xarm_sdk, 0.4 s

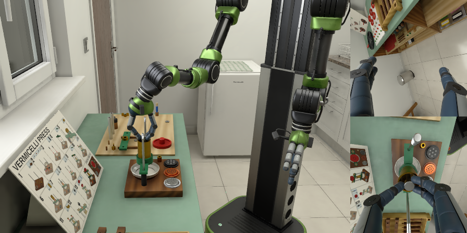R 686 -112 195, -4 2 -100, -85 52 5, 13, tips 0 -16 144, 12 14 146, -12 14 146. L 473 365 168, 67 24 -70, -66 -24 -71, 126, tips 0 75 145, 12 -74 147, -12 -74 147. Base. Camera 1292 731 683, -62 -69 -37, -74 67 1
right.set_servo_cartesian([686.0, -111.9, 195.2, 177.3, -0.4, -121.5])
right.set_gripper_position(87)
right.move_thumb(0.0, -16.2, 144.5)
right.move_index(11.5, 13.7, 146.2)
right.move_middle(-11.5, 14.0, 146.4)
left.set_servo_cartesian([473.2, 364.7, 167.6, -134.6, 0.1, -70.2])
left.set_gripper_position(850)
left.move_thumb(0.0, 75.1, 145.5)
left.move_index(11.5, -74.0, 146.6)
left.move_middle(-11.5, -73.9, 146.6)
base.move(0.0, 0.0, 0.0)

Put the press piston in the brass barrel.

right.set_servo_cartesian([685.8, -111.8, 199.9, 177.4, -0.4, -121.5])
right.set_gripper_position(70)
right.move_thumb(0.0, -15.7, 144.4)
right.move_middle(-11.5, 13.5, 146.4)
left.set_servo_cartesian([473.0, 364.7, 167.7, -134.5, 0.2, -70.2])
left.move_middle(-11.5, -74.4, 146.8)
